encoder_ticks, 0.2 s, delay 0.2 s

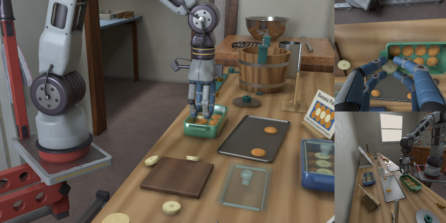R joints 51 9 118 -1 53 -84, 590 -339 75, -1 -1 -100, 83 55 -1, 13, tips 19 -15 146, 18 14 146, -18 15 146, -18 -15 146. Torso joints 226. Base. Camera -67 -1044 422, 57 75 -34, 79 -61 -1
2630,2153,3386,2039,2651,1088,13,19,-15,146,18,14,146,-18,15,146,-18,-15,146,226,0,0,2048

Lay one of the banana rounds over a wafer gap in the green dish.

2577,2163,3389,2045,2638,1137,11,19,-14,146,18,13,146,-18,14,146,-18,-14,146,226,0,0,2048
